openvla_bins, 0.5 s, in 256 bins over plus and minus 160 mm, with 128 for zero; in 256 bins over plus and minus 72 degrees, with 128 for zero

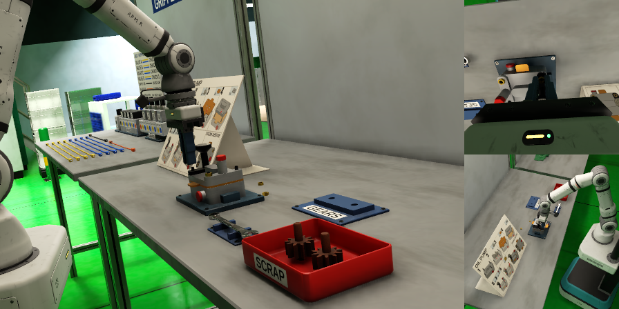R -97 9 1216, 13 98 16, -43 -9 90, 12. Camera 301, -13 -98 -17

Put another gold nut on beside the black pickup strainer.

130 128 130 128 128 128 0
